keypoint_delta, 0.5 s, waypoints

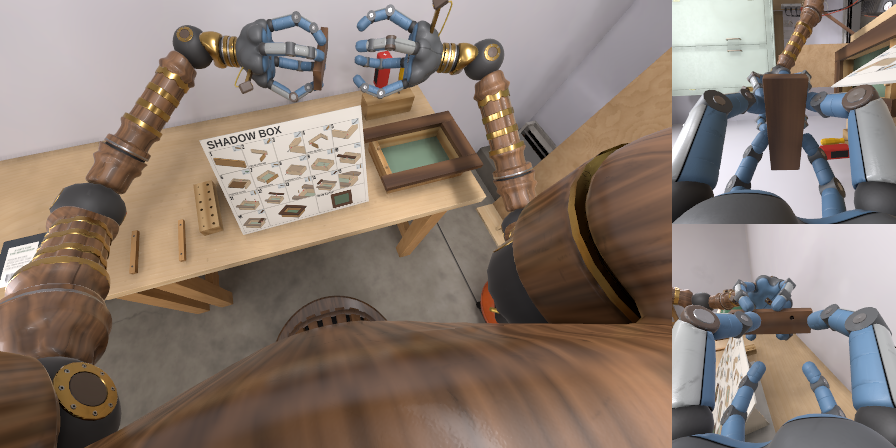R 63 375 617, -100 0 8, 6 71 70, 87, tips 0 -53 178, 54 0 179, 0 53 178, -53 0 179. L -42 373 588, 100 7 -6, -9 72 -68, 65, tips 0 46 178, 40 -2 178, 3 -38 178, -44 2 178. Base. Camera 743, 0 91 42, 100 0 0

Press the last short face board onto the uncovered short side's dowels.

R547495495496513500503512500t500500500i500500500m499500500r500500500 L540486498490522516499547498t500488495i485512493m489517493r515488494 B500500500
